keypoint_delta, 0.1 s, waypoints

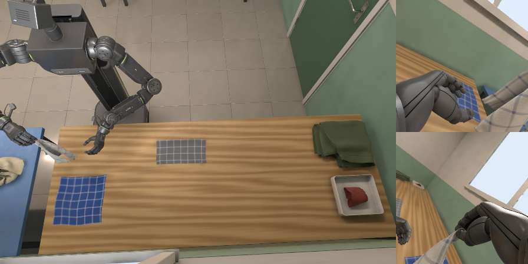R -737 1063 403, 49 83 -25, 65 -54 -53, 0, tips 12 39 102, 18 45 105, 4 46 104, -11 42 102, -23 44 91. L -588 1263 429, -88 33 -36, -38 1 93, 32, tips 13 -17 104, 18 -61 105, 3 -62 105, -10 -62 102, -23 -64 92. Base. Camera 2217, 0 92 38, 100 0 0

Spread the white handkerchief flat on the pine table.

R498502502502497495503496497t502508497i500495498m500497499r500500500l500500500 L495505501503496487503497497t500500500m500500500r500500500l500500500 B500500500
